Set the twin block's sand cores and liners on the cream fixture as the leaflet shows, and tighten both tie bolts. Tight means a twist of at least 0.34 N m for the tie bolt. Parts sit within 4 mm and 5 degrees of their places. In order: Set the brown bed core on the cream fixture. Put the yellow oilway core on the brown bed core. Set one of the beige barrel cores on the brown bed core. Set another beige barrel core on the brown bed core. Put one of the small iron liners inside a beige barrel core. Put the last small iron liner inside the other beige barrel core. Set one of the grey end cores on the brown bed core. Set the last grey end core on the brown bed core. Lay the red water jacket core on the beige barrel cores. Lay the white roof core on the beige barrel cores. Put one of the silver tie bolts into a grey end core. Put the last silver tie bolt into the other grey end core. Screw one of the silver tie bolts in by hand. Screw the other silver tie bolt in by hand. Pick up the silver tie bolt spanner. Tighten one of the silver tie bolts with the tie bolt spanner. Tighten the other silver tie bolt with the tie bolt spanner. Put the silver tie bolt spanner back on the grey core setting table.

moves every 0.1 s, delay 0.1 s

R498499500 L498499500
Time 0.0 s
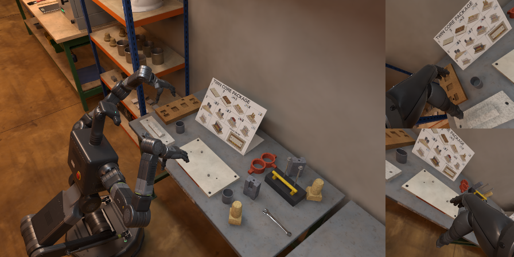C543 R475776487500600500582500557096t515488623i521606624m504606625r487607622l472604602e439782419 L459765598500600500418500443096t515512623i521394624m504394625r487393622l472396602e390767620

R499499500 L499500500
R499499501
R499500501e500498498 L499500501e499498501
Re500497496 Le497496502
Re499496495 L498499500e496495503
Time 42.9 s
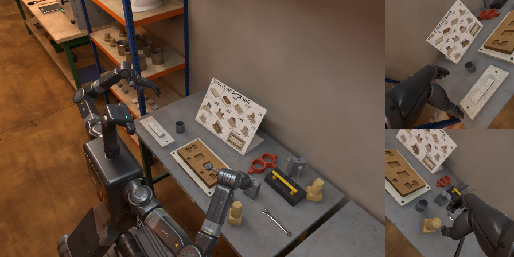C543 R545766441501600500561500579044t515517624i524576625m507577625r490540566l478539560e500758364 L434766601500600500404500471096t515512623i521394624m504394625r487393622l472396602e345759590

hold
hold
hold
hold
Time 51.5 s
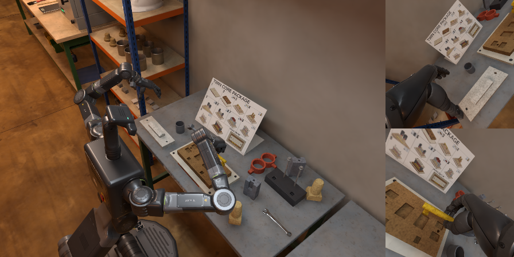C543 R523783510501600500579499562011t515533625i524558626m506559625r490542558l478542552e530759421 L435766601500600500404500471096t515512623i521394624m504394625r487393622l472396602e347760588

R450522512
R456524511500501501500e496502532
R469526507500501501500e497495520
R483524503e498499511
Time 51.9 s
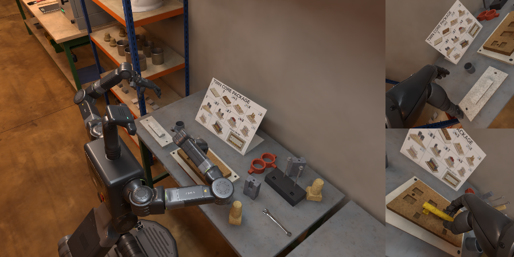C543 R503793515500600500580500560011t516532625i524558626m506559625r490543557l478542552e529761435 L435766601500600500404500471096t515512623i521394624m504394625r487393622l472396602e347759588

R493515500
hold
hold
hold
hold
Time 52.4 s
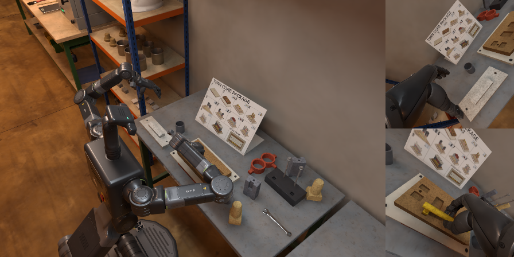C543 R500799515500600500580500559011t516532625i524558626m506559625r490543557l478542552e528761438 L435766601500600500404500471096t515512623i521394624m504394625r487393622l472396602e347759588

hold
R501499498
R501500498
hold
R500499499
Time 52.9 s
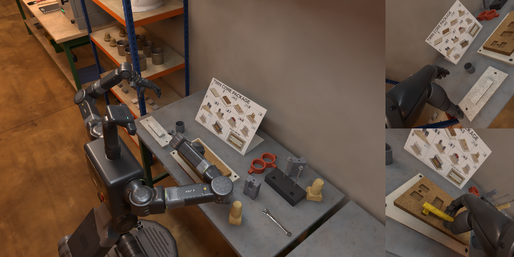C543 R501799515500600500580500559011t516532625i524558626m506559625r490543557l478542552e528761437 L435766601500600500404500471096t515512623i521394624m504394625r487393622l472396602e347759588

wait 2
R500500499
R501501499500501500500
R501502498500502500500
R501503498501502501500
R500504498
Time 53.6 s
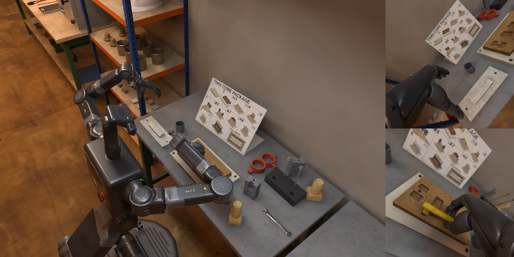C543 R501800515500600500581500558011t516532625i524558626m506559625r490543557l478542552e528762437 L435766601500600500404500471096t515512623i521394624m504394625r487393622l472396602e347759588

R500504499500501500500
R500504499
R500504499
R500504499
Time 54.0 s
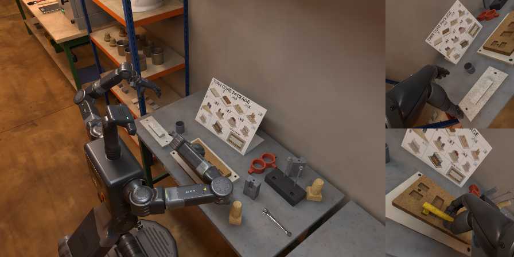C543 R501802515499600500582500557011t516532625i524558626m506559625r490543557l478542552e528763437 L435766601500600500404500471096t515512623i521394624m504394625r487393622l472396602e347759588

R500505499
R500505499
R500505498
R500503498
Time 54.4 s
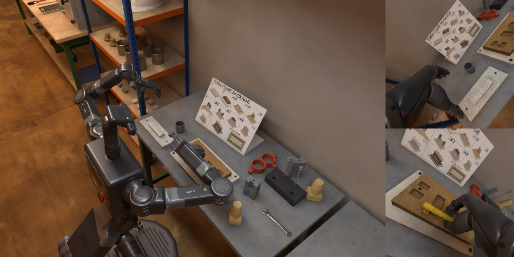C543 R501804515499600500582500557011t516532625i524558626m506559625r490543557l478542552e528765437 L435766601500600500404500471096t515512623i521394624m504394625r487393622l472396602e347759588

hold
Rt501508498m500498500
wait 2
Rt500504499i499497499m500499499
Rt501500500i500499500m500500499
Rt500499500i500501500m500501500
Rt500498500i500502500m500502500
Rt500498500i500502500m500503500
Rt500497500i500503500m500503500
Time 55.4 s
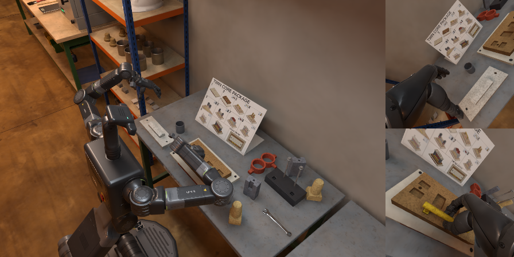C543 R501805515499600500582500557014t516531625i524559626m506560625r490543557l478542552e528765437 L435766601500600500404500471096t515512623i521394624m504394625r487393622l472396602e347759588

Rt500495500i500508500m500507500r500499502l500499502
Ri499507499m500505500r500500504
Rt500498499r500499504l501498504
Rl500499502
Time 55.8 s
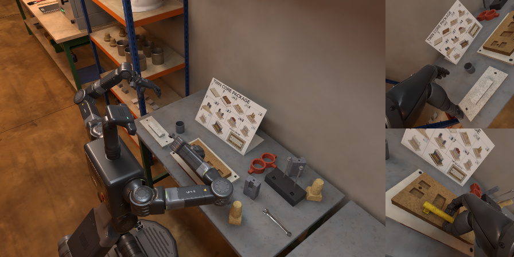C543 R501805515499600500582500557025t516526625i524566626m506566625r490542559l478541554e528765437 L435766601500600500404500471096t515512623i521394624m504394625r487393622l472396602e347759588

Rr500498504l500500502
Rr500499505l500500502
R500494499r500499503
R500485499r500500502
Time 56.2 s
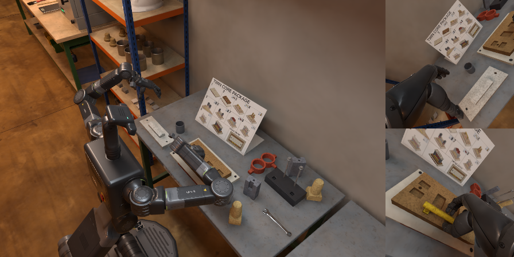C543 R501805515499600500582500557026t516526624i523568625m506567625r490540564l478540557e528765437 L435766601500600500404500471096t515512623i521394624m504394625r487393622l472396602e347759588

R501476498501498500500l500500502
R503470496500496500500t499500500
R509467488500492500500t499494500i500506500m500507500
R517466478500487500500t500488500i500512500m500512500e503484462
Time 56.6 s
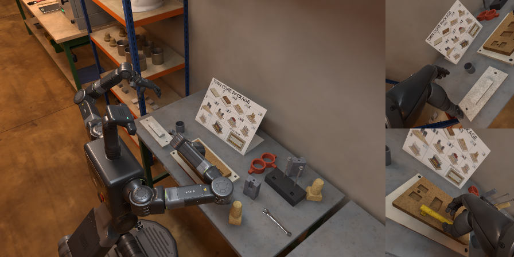C543 R502797515499600501581500559026t515526624i523568625m506567625r490540566l478540559e529761436 L435766601500600500404500471096t515512623i521394624m504394625r487393622l472396602e347759588

R524468468500484500500t500484500i500515500m500515500l501499500e502488445
R528473462500483500500m500511500e498495438
R529480458500483500500t500494500e493502436
R529486457500483500500e488505438
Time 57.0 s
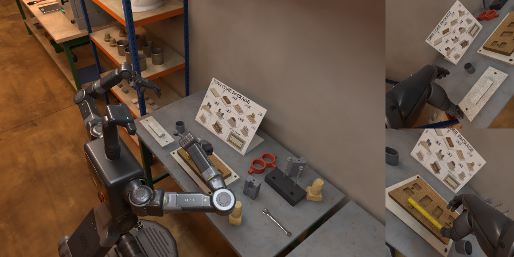C543 R511784503500600500566500575055t515512624i523582625m506582625r490540566l479539559e529756416 L435766601500600500404500471096t515512623i521394624m504394625r487393622l472396602e346759588

R529489455500483500500
R528492453500483500500
R527495452500484500500
R527498452500484500500
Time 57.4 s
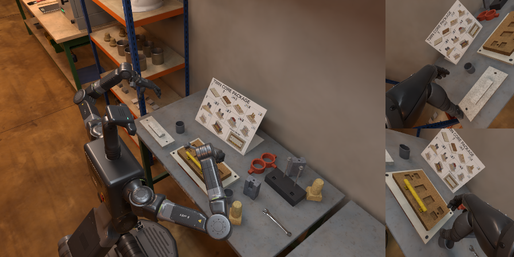C543 R522779485500600500546500589059t515510624i523583625m506584625r490540566l479539559e523759390 L435766601500600500404500471096t515512623i521394624m504394625r487393622l472396602e346759588

R527499453500484500500
R527500453500485500500
R527501453500485500500
R528501453500484499500
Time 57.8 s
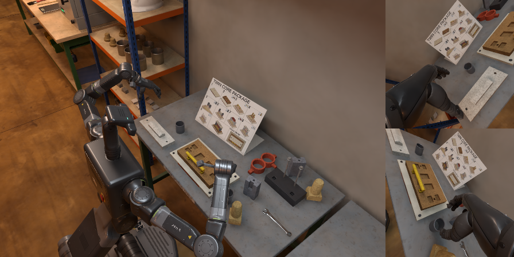C543 R534779465499600501525500597059t515510624i523583625m506584625r490540566l479539559e512761372 L435766600500600500404500471096t515512623i521394624m504394625r487393622l472396602e346759588

R528504456499483499500
R527508459499483499500
R522513469500486500500
R514518480500489500500
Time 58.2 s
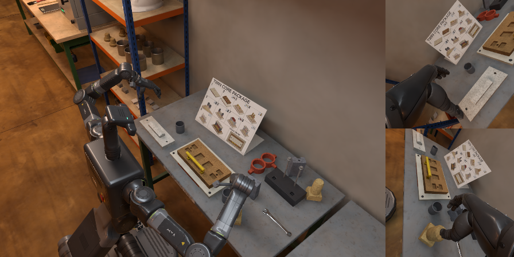C543 R545781447500600501502499600059t515510624i523583625m506584625r490540566l479539559e505761365 L435766600500600500404500471096t515512623i521394624m504394625r487393622l472396602e346759588

R507517490499493500500
hold
hold
hold
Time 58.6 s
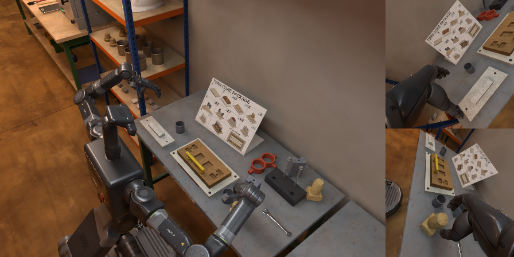C543 R549787441500600500491499600059t515510624i523583625m506584625r490540566l479539559e505762364 L435766600500600500404500471096t515512623i521394624m504394625r487393622l472396602e346759588

hold
hold
R500500501
R499500502
hold
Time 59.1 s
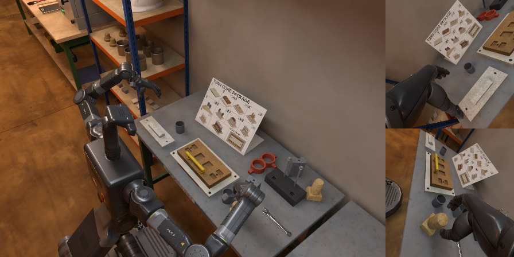C543 R549787441500600500491500600059t515510624i523583625m506584625r490540566l479539559e505762364 L435766600500600500404500471096t515512623i521394624m504394625r487393622l472396602e346759588

hold
hold
R500507500500499500500
R499515500
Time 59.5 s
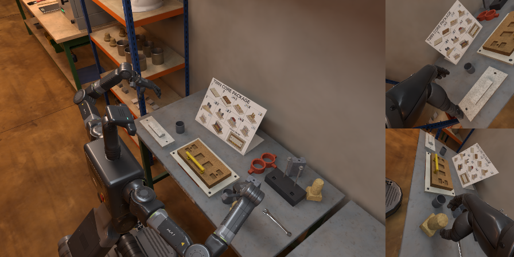C543 R549787442500600500491500600059t515510624i523583625m506584625r490540566l479539559e505762364 L435766600500600500404500471096t515512623i521394624m504394625r487393622l472396602e346759588

R499520499
R500519499
R500518500
R500517500
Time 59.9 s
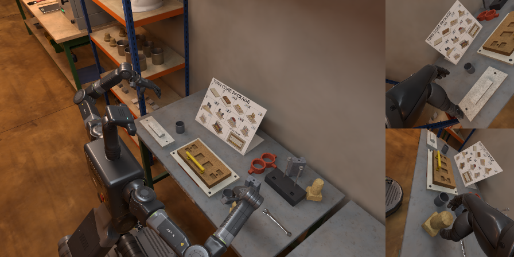C543 R549794441500600500491500600059t515510624i523583625m506584625r490540566l479539559e503762363 L435766600500600500404500471096t515512623i521394624m504394625r487393622l472396602e346759588

R500510500
hold
hold
Rt500505500i500497500m500497500
Rt500507500i500495500m500495500
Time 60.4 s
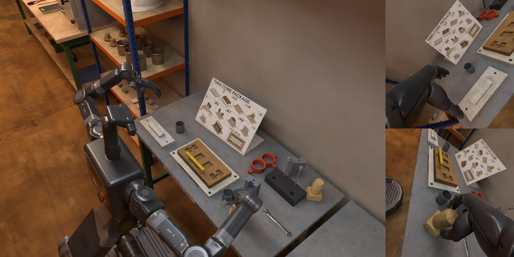C543 R549799442500600500491500600059t515510624i523583625m506584625r490540566l479539559e503762362 L435766600500600500404500471096t515512623i521394624m504394625r487393622l472396602e346759588

Ri500495500
Rt500505500i500495500m500495500
Rt500504500i500495500m500495500
Ri500495500m500495500
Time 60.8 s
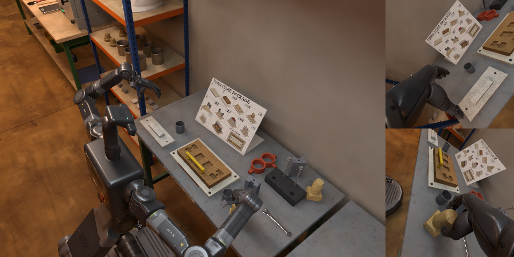C543 R549799441500600500491500600046t515517624i523577625m506578625r490540566l479539559e503762362 L435766600500600500404500471096t515512623i521394624m504394625r487393622l472396602e346759588

Rt500498500i500495500m500495500
Rt499500500i501500500m500499500
Rt500509499i500497500m500497499r500500499
Rt501519497i499494499m500494498r500500497l500500498
Rt502522495i499490498m500490497l501500497
Ri499490498r500500497
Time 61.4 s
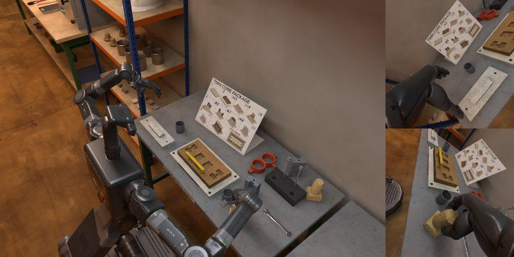C543 R549799441500600500491500600041t515518624i524574625m506575625r490540565l479539559e503762362 L435766600500600500404500471096t515512623i521394624m504394625r487393622l472396602e346759588

Rt501521496i499488498m500488497r500500497l501501497
Rr500500497
Rr500500497l500500498
Rt501522495r500500497l500500498
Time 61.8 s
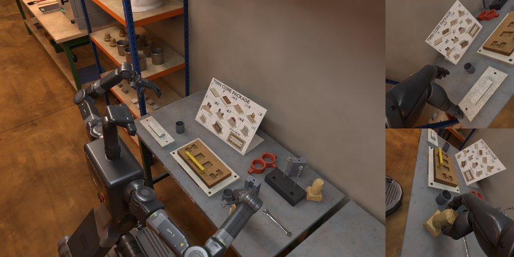C543 R549799441500600500491500600040t515519624i524573625m506574625r491540561l479540555e503762362 L435766600500600500404500471096t515512623i521394624m504394625r487393622l472396602e346759588

R500493500
R500482501500501500500
R499467505500502500500t502522495r499501498l500501498
R496453511500503500500
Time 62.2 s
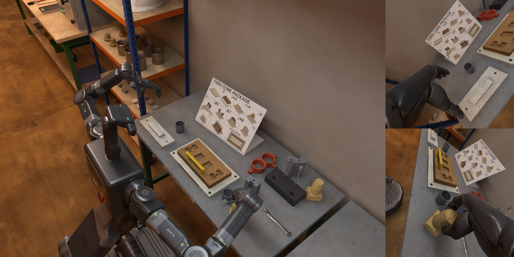C543 R549796442500600500491500600040t515519624i524573626m506574625r491540558l479540553e503762363 L435766600500600500404500471096t515512623i521394624m504394625r487393622l472396602e346759588

R492447520500505499500e515494514
R489449528500507499500e518492519
R486455537500508500500r500502499l500501499e522492525
R484461543500510501500
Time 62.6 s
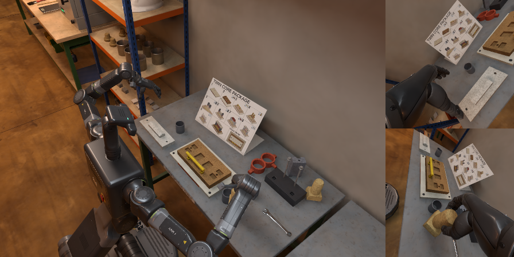C543 R546777449500600500498500600040t515519624i524573626m506574625r490541557l479540551e509760368 L435766600500600500404500471096t515512623i521394624m504394625r487393622l472396602e346759588

R482469547500512500500
R480474550500515500500
R478481551501517500500
R477486552501519500500
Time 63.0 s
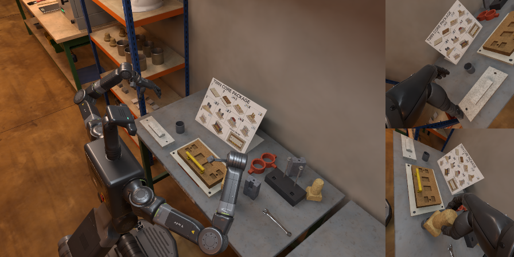C543 R539764468500600499515501599040t515519624i524573626m506574625r490542556l478541551e518757382 L435766600500600500404500471096t515512623i521394624m504394625r487393622l472396602e346759588

R475490552501519500500e516483540
R473493552501518500500
R473496552501516500500
R474498552500515500500
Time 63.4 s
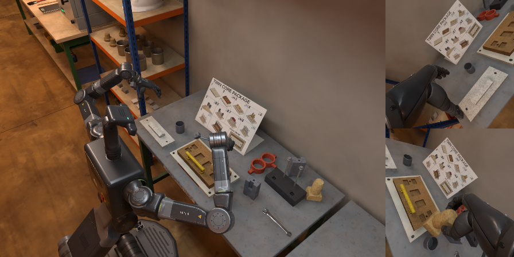C543 R529760490500600500540500591040t515519624i524573626m506574625r490542556l478541551e525750399 L435766601500600500404500471096t515512623i521394624m504394625r487393622l472396602e347759588

R478504548500513500500
R483512540501510499500
R489525529501508499500
R492539519501506500500e502512517
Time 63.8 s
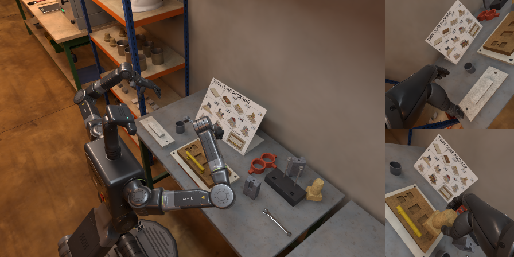C543 R520763510500600500557500582040t515519624i524573626m506574625r490542556l478541551e528746420 L435766601500600500404500471096t515512623i521394624m504394625r487393622l472396602e347759588

R496544510500504500500e503518506
R498538503500502500500e502517502
R499524500e501511500
R499509499
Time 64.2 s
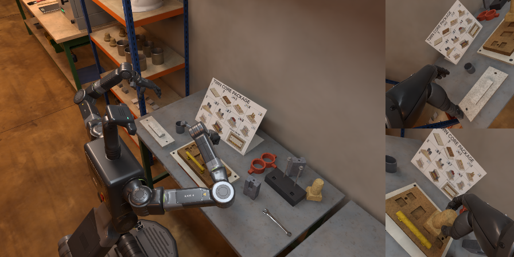C543 R518780516500600500562500579040t515519624i524573626m506574625r490542556l478541551e529752424 L435766601500600500404500471096t515512623i521394624m504394625r487393622l472396602e346759588

hold
hold
hold
hold
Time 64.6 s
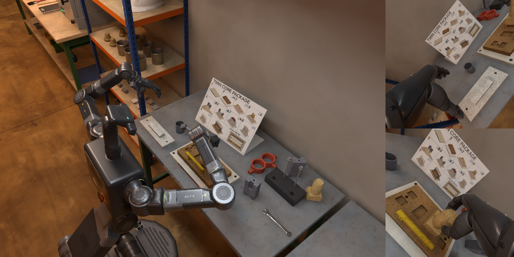C543 R518783517500600500562500579040t515519624i524573626m506574625r490542556l478541551e529754424 L435766601500600500404500471096t515512623i521394624m504394625r487393622l472396602e346759588

hold
R500497497
hold
hold
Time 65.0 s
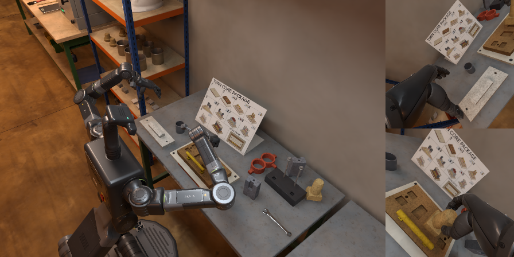C543 R518783516500600500562500579040t515519624i524573626m506574625r490542556l478541551e529754424 L435766601500600500404500471096t515512623i521394624m504394625r487393622l472396602e346759588

hold
R499498498
R500500497500501500500
R500502497501502500500
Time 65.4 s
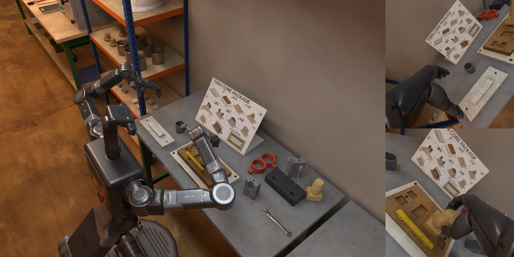C543 R518783516500600500562500579040t515519624i524573626m506574625r490542556l478541551e529754424 L435766601500600500404500471096t515512623i521394624m504394625r487393622l472396602e346759588

R500503497
R500503498500501500500
R500503498
R499503499
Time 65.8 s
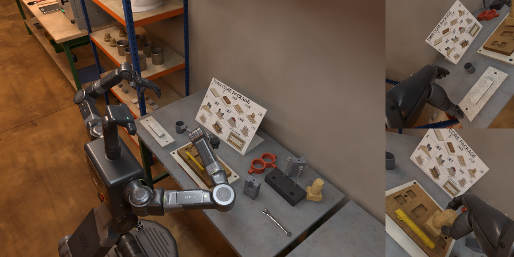C543 R518785516500600501564499577040t515519624i524573626m506574625r490542556l478541551e529755423 L435766601500600500404500471096t515512623i521394624m504394625r487393622l472396602e346759588

R499503498
R500503498t503522495r500501500
R500503498
R500502499
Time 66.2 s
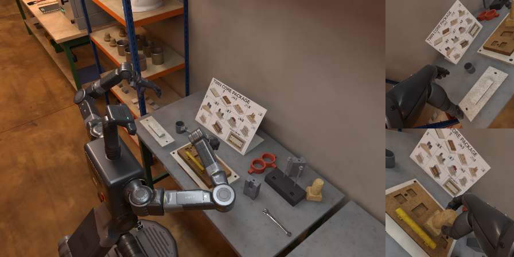C543 R518787515500600500564500577040t515519624i524573626m506574625r490543556l478541551e529756423 L435766601500600500404500471096t515512623i521394624m504394625r487393622l472396602e346759588

R500502499
R500503499
hold
R499500498
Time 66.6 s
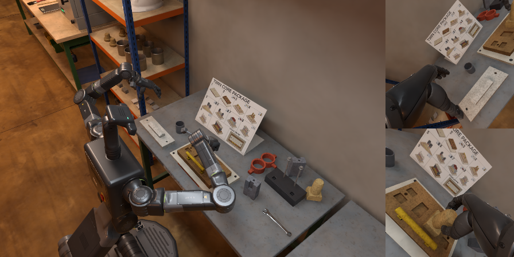C543 R518789516500600501564499577040t516519624i524573626m506573625r490543556l478541551e530757423 L435766601500600500404500471096t515512623i521394624m504394625r487393622l472396602e346759588

R500498498
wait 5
R499499498t501512498i499494499m500494499
Rt500501500i500499500m500499500
Rt500499500i500501500m500501500
Rt500498500i500501500m500501500
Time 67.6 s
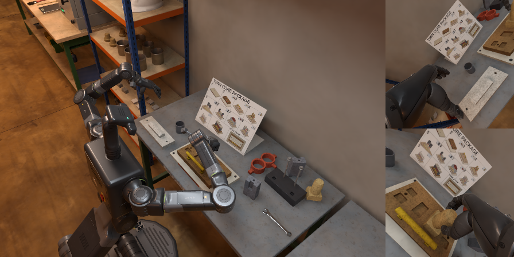C543 R518789516500600501564499577042t516518625i524574626m506575626r490543556l478541551e530757423 L435766601500600500404500471096t515512623i521394624m504394625r487393622l472396602e346759588

Rt500498500i500502500m500502500
Rt500497500i500502500m500502500
Rt500493500i499508500m500507500r500499502l500499501
Rt500495500r500500504l500498505
Ri499505500r500499504l500499504
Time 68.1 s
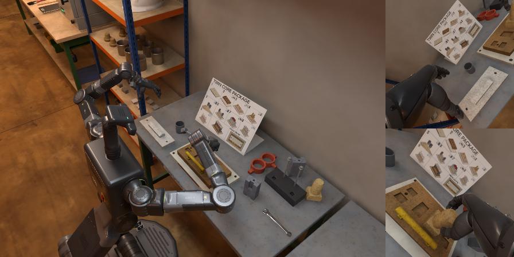C543 R518789515500600500564500577052t516513625i524580626m506580626r490543557l478541551e530757423 L435766601500600500404500471096t515512623i521394624m504394625r487393622l472396602e346759588

Rt499499500r500497505l501499506
R500494499r500497504
R500484499m500499500r500498504l501499504
R500475499l500500502
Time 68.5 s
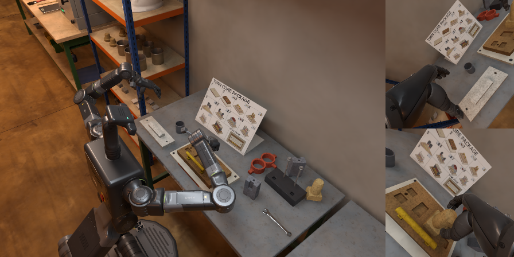C543 R518787515500600500564500577057t515511625i523583626m506583626r490540563l479539557e530757423 L435766601500600500404500471096t515512623i521394624m504394625r487393622l472396602e346759588

R500471499t500501500r500500502
R502471493l500500501
R508472483500499500500r500501501
R514477470
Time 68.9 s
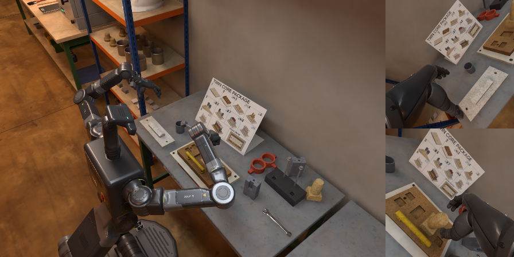C543 R518776514500600500564500577056t515511625i523583626m506582626r490540565l479539559e529752424 L435766601500600500404500471096t515512623i521394624m504394625r487393622l472396602e346759588

R518483456500498500500
R519489446e492501447
R517492442
R515493443
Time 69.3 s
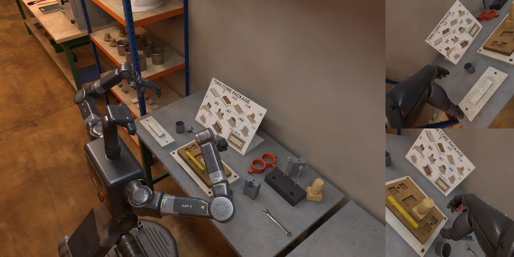C543 R526770496500600501562499578056t515511625i523583626m506582626r490540566l479539560e527751407 L435766601500600500404500471096t515512623i521394624m504394625r487393622l472396602e346759588

R515493444
R516492444499499501500
R518491444
R519490444500499500500
